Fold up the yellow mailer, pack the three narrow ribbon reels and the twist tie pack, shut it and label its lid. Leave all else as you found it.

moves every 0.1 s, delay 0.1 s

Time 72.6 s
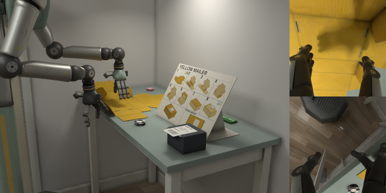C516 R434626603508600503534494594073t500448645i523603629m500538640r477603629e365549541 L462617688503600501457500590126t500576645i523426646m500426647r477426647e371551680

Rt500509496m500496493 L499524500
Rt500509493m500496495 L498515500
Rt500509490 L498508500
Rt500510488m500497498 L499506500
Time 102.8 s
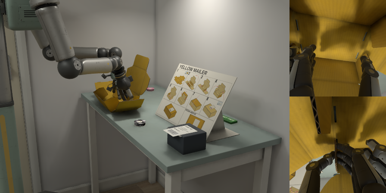C516 R477619657532594515457500590000t500488644i523503647m500503646r477502646e418555568 L460610687509600504452500588125t500573646i523433650m500430648r477429648e365553679

L481477513501487493500
L477482518501485493500i500498499
L475486519501485493500
L475488520501484493500
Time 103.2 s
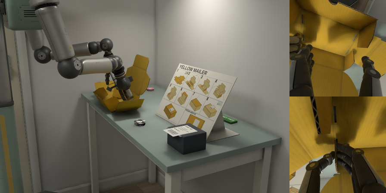C516 R477619657532594515457500590000t500488644i523503647m500503646r477502646e418555568 L452599692518598507437506578126t500575645i523427647m500426647r477426646e353557678

L477490519500485493500
L486494511500491496500
L495498503
L500500500
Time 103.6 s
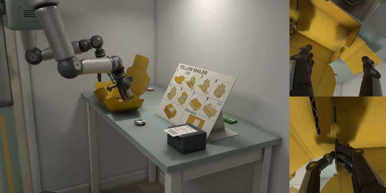C516 R477619657532594515457500590000t500488644i523504647m500503646r477502646e418555568 L443594699525596511424513564126t500576645i523426647m500426647r477426646e341558679

hold
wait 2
L500500500
L501501500
hold
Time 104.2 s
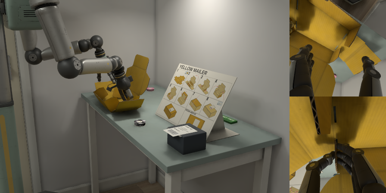C516 R477619657532594515457500590000t500488644i523504647m500503646r477502646e418555568 L443594699525596512424512564126t500576645i523426647m500426647r477426646e341558679

hold
hold
R499508497 L492501508499493499500
R498511496 L485503517497486498500
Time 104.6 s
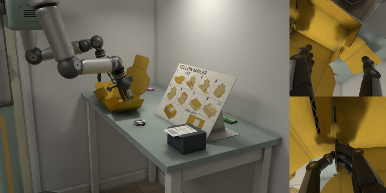C516 R477619657532594515457500590000t500488644i523503647m500503646r477502646e418555568 L443595701525596512421513561126t500576645i523426647m500426647r477426646e340558679

R497513496 L482504520496483498500
R498514495 L483504520496482498500
R499514495500500501500 L483504520496483498500
R499514495 L484504520497483498500
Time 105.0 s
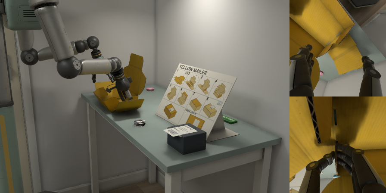C516 R476621656532593516457499590000t500488643i523504647m500503646r477503646e418555567 L435596710525596512409519538126t500576645i523426647m500426647r477426646e336559676

R500514494499500501500 L483505519497483498500
R500514495 L483504520497483498500
R501514495 L483504519496483498500
R500515494 L484504519496483498500
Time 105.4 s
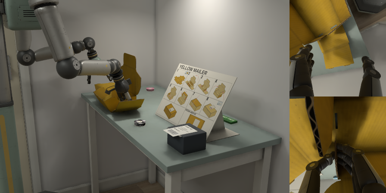C516 R476623655532593516457499590000t500489643i523504647m500503646r477503646e418555566 L428598719526596512404524512126t500576645i523426647m500426647r477426646e333559672

R500516494 L484504519497483498500
R500517493499500501500 L484504519497483498500
L484503519496483498500
R500515493498501501500 L485503519496483499500
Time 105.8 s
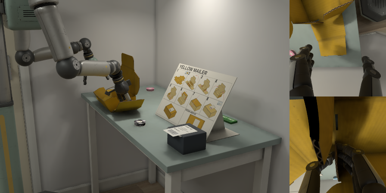C516 R475624655533593517456499590000t500489643i523504646m500504646r477504646e418555565 L421600728526596513405528486126t500576645i523426647m500426647r477426646e333559667

L484504519497483499500
R500514494 L484504519497483498500
L484503519497483498500
L486503517497485498500
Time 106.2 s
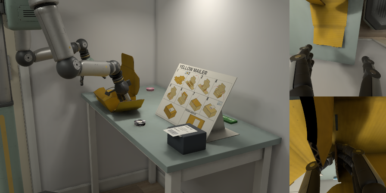C516 R475624655533593516457499590000t500489643i523504646m500504646r477504646e418555565 L414602735525596513411529463126t500576645i523426647m500426647r477426646e335559665

L491502511498491499500
hold
hold
hold
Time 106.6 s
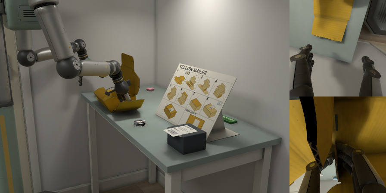C516 R475624655533593516457499590000t500489643i523504646m500504646r477504646e418555566 L411602740525596514417529453126t500576645i523426647m500426647r477426646e337558664

hold
hold
L502499498
hold
hold
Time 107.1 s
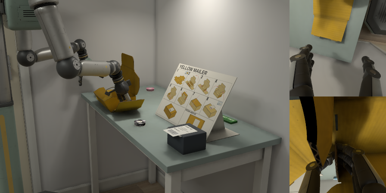C516 R475624655533593516457499590000t500489643i523504646m500504646r477504646e418555566 L411602739525596514416529453126t500576645i523426647m500426647r477426646e337558664

hold
L500514502498500505500
L500529505496501510500
L500535507495501511500
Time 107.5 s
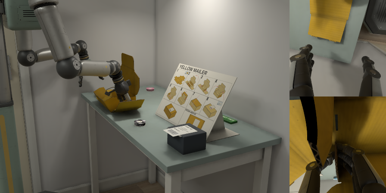C516 R475624655533593517457499590000t500489643i523504646m500504646r477504646e418555566 L411609740518598511414521453126t500576645i523426647m500426647r477426646e337559670

L501533505495501510500
L502529502495501509500
L502522499496500508500
L502514496498500505500
